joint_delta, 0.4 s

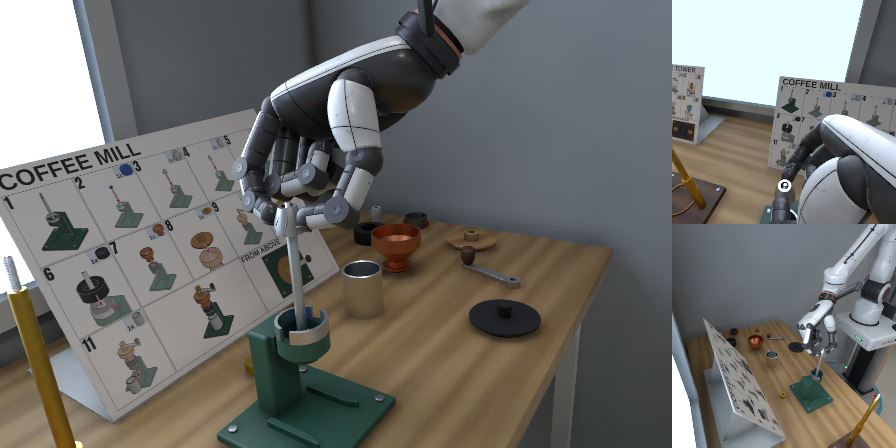R joints -14 3 128 -93 -22 134, 564 265 998, -3 55 -83, 100 6 0, 11, tips 23 43 155, 25 86 157, 9 64 89, -14 61 79, -31 60 72. Torso joints 507. Base. Camera 230 577 1168, 62 -70 -35, -77 -64 -8

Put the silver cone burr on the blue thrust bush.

R499505503525502473489t501509497i501492496m500499500r500500500l501500501
